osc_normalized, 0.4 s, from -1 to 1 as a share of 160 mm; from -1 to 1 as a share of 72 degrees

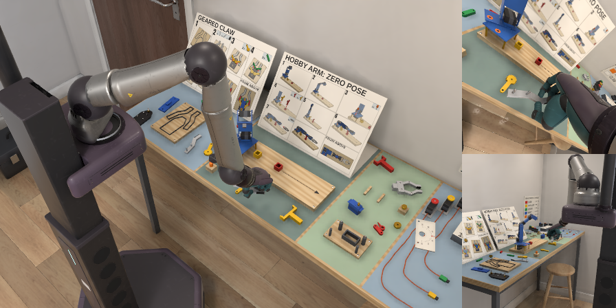R 357 -311 69, 0 0 -100, 100 0 0, 3, tips 18 34 106, 19 58 108, 6 45 63, -10 43 56, -22 41 51. Base. Camera -392 -935 1248, 50 48 -72, 67 -74 -3

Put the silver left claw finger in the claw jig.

[0.000, 0.000, -0.001, -0.002, 0.000, 0.000, 1.00, 0.000, 0.000, 0.000, 0.000, 0.000, 0.000, 0.000, 0.000, 0.000, 0.000, 0.000, 0.000, 0.000, 0.000, 0.000, 0.000, 0.134, 0.000]
